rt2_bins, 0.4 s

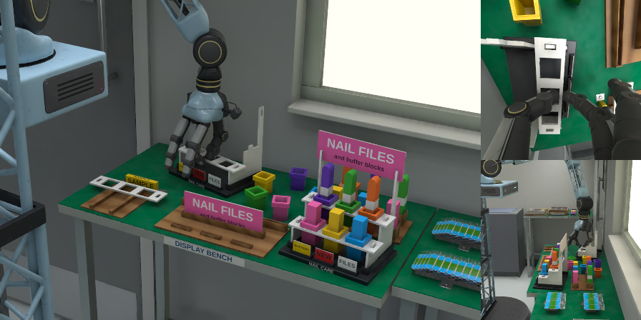R 657 7 851, -4 1 -100, -98 18 4, 4, tips 0 -15 176, 30 94 177, 0 13 178, -30 95 176. Camera -756 -957 1605, 78 48 -41, 53 -85 2

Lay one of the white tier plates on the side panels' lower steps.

0 127 126 141 128 128 128 238 128 126 128 128 139 122 128 130 128 128 139 122
